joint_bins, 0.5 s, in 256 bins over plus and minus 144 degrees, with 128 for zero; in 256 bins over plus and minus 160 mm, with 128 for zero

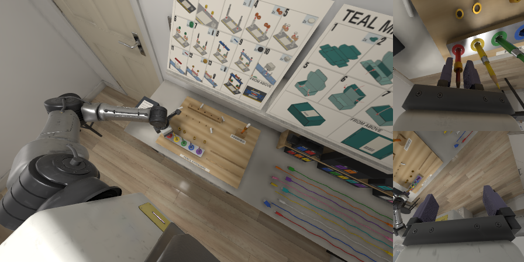R joints 114 73 -72 130 -55 115 -90, 300 -330 596, 0 0 -100, -39 -92 0, 94. L joints 16 65 -51 124 51 -79 33, 318 327 126, 0 0 -100, -34 -94 0, 25. Torso joints 550. Base. Head 37 69. Camera 205 34 813, 29 22 -93, 60 -80 0

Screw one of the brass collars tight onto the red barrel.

128 128 128 128 128 128 128 255 128 128 128 128 128 128 130 1 128 128 128 128 128 128
